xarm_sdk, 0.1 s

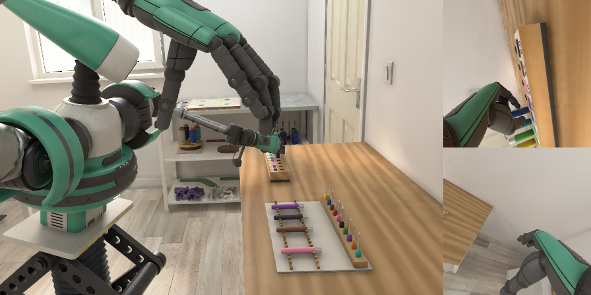R 482 -387 434, 0 0 -100, 100 0 0, 96, tips 15 -12 123, 21 106 124, 4 106 125, -13 107 122, -28 104 102. L 412 688 67, 19 85 -49, -98 21 -2, 8, tips 15 -30 125, 15 -63 126, 6 -43 69, -10 -41 62, -22 -40 56. Base. Camera 600 -780 522, -26 92 -28, 97 26 -5
right.set_servo_cartesian([481.9, -387.2, 434.5, 180.0, 0.0, 90.1])
right.set_gripper_position(850)
right.move_thumb(14.9, -12.0, 123.1)
right.move_index(21.1, 105.6, 124.2)
right.move_middle(3.9, 106.3, 125.3)
right.move_ring(-12.6, 106.7, 121.6)
right.move_little(-28.2, 104.4, 102.2)
left.set_servo_cartesian([411.5, 688.1, 67.0, -177.8, 60.7, -100.1])
left.set_gripper_position(72)
left.move_thumb(15.1, -30.1, 124.8)
left.move_index(15.2, -63.1, 125.6)
left.move_middle(6.4, -43.3, 68.8)
left.move_ring(-10.1, -40.8, 61.5)
left.move_little(-21.7, -39.6, 55.6)
base.move(0.0, 0.0, 0.0)

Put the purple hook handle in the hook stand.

right.set_servo_cartesian([482.0, -387.4, 434.4, 180.0, 0.0, 90.1])
left.set_servo_cartesian([410.9, 686.4, 67.9, -177.8, 60.7, -100.1])
left.move_thumb(15.0, -30.4, 124.7)
left.move_index(15.2, -63.1, 125.1)
left.move_middle(6.3, -43.6, 71.5)
left.move_ring(-10.2, -40.3, 63.5)
left.move_little(-20.9, -39.2, 57.5)
base.move(-0.1, 0.0, 0.0)
